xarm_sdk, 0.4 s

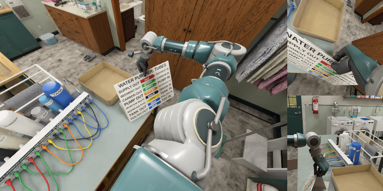R 375 -495 1105, -36 15 -92, 85 -34 -40, 0, tips 15 36 123, 23 48 124, 7 47 124, -10 40 61, -21 40 55. Base. Head -56 55. Camera 92 -67 1594, 32 -48 -82, -83 -55 0
arm.set_servo_cartesian([374.8, -494.8, 1105.1, -156.7, -0.4, 67.9])
arm.set_gripper_position(0)
arm.move_thumb(15.0, 35.9, 123.0)
arm.move_index(22.6, 47.7, 124.2)
arm.move_middle(6.6, 47.4, 124.4)
arm.move_ring(-9.6, 40.1, 60.8)
arm.move_little(-21.0, 39.8, 55.0)
base.move(0.0, 0.0, 0.0)
head.move(-56.4, 54.7)

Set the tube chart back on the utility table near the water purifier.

arm.set_servo_cartesian([339.0, -480.1, 1122.8, -165.3, -0.5, 68.0])
arm.move_thumb(20.2, 71.7, 103.8)
arm.move_index(18.2, 31.1, 115.1)
arm.move_middle(3.3, 29.2, 112.2)
arm.move_ring(-9.6, 40.6, 58.2)
arm.move_little(-21.2, 41.0, 52.1)
base.move(0.0, 0.1, 0.0)
head.move(-56.2, 54.7)
